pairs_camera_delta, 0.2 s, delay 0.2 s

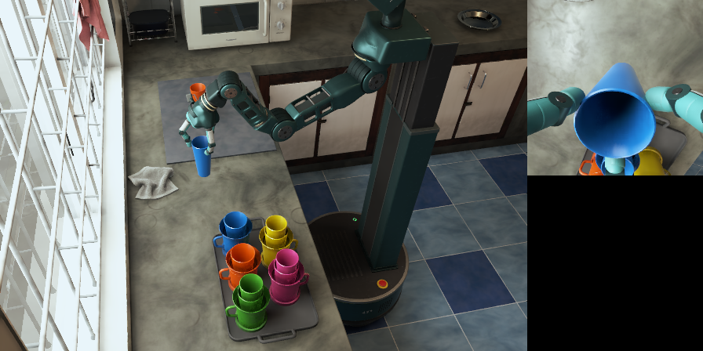R -197 -101 1654, -12 71 69, 99 5 11, 57, tips 0 -37 152, 32 18 152, -32 19 152. Base. Camera 1375, 1 -72 -69

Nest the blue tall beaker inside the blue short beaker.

position x=+63 y=+83 z=-84 rotation rx=-0.2 ry=-8.0 rz=-8.1 grip=-15 thumb thumb_x=+0 thumb_y=+8 thumb_z=-2 index index_x=-10 index_y=-6 index_z=-3 middle middle_x=+11 middle_y=-7 middle_z=-3 | base forward=+0 left=+0 turn_left=+0.0
